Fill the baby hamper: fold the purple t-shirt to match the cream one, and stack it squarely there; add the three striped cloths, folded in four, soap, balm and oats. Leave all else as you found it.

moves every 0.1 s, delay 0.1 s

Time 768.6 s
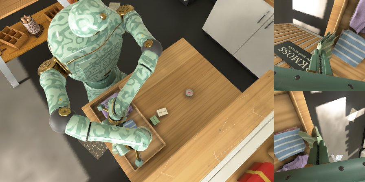C571 R474714246450585483432450447003e432649270 L461713262472585456568550554004e513658349

R478505484493500508500e495506493 L477505483493500508500
R482509487494500508500e498508495 L481508486493500508500e494515494
R486511489494500507500 L486511489494500507500e498514498
R492515494496500505500 L491516495495500505500e501517498
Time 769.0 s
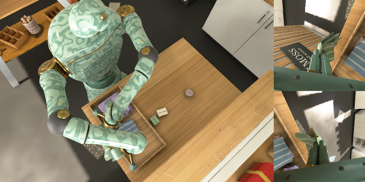C571 R465717239440576476439437452003e431651268 L452715255462577448561563548004e510665346

R497522498 L496522498e501517498
R499524500499499501500 L499524499499500501500
R500523501e500519494 L499523501
R503518503e501519495 L503519504
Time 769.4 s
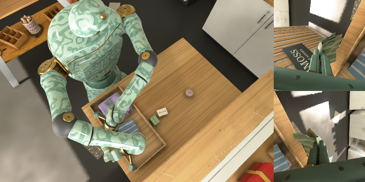C571 R463725237437572472442432454003e432656267 L450724253458573445558568546004e510672345

R507514506e506515499 L508514507
R513510511e512510504 L513510511
R517508514500500499500e515507507 L516508514
R518507515 L518507516501501499500
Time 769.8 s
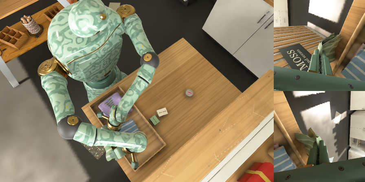C571 R466732239437572472443432454003e435663267 L453731255459572445558568546004e514675346

R518507515501500499500 L518507516
R517507514 L517507515
R517507514 L517507514501500500500
R517507514500500499500 L517507514501500499500
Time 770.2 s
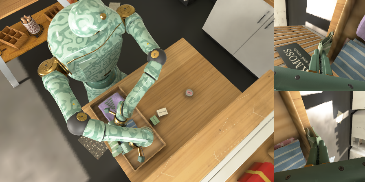C571 R474735246438573473442433454003e442666270 L461734262459573445559567546004e522674351

R517506514501500498500 L517507515501500499500
R517505513 L516506514501500499500
R515505512 L515505513501500499500
R512505510500500499500 L512505511501500499500
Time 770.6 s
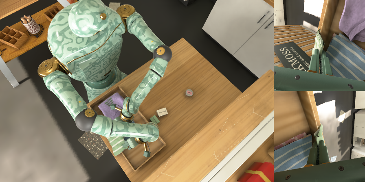C571 R481738251439575474440435453003e448669275 L468737268460574446559566546004e529674355

R509503508 L509503508501500499500
R505502505501500499500 L504501505
hold
hold
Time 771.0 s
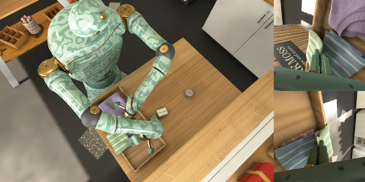C571 R485740255439575475440436453003e451671278 L473739271461575447560564547004e532673358

hold
hold
hold
L499500500
hold
